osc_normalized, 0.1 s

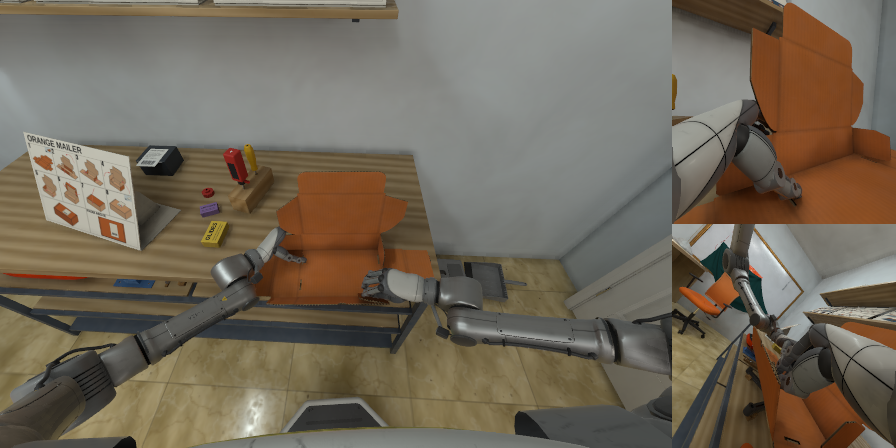R 435 -106 851, 30 58 -76, 17 75 64, 0, tips 18 44 134, 25 55 135, 6 54 134, -11 55 131. L 604 65 848, 19 -82 -55, -82 18 -55, 96, tips 11 -2 135, 25 -115 134, 7 -113 135, -11 -113 131. Base. Head -3 50. Camera 129 -4 1505, 64 -3 -77, -5 -100 0

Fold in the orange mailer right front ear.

[0.001, -0.005, 0.000, 0.000, 0.000, 0.000, 1.00, 0.000, 0.000, 0.000, 0.000, 0.000, 0.000, 0.000, 0.000, 0.000, 0.000, 0.000, 0.000, 0.000, 0.000, 0.000, 0.000, 0.000, 0.000, -1.00, 0.000, 0.000, 0.000, 0.000, 0.000, 0.000, 0.000, 0.000, 0.000, 0.000, 0.000, 0.000, 0.000, 0.000, 0.000, 0.000, 0.000]
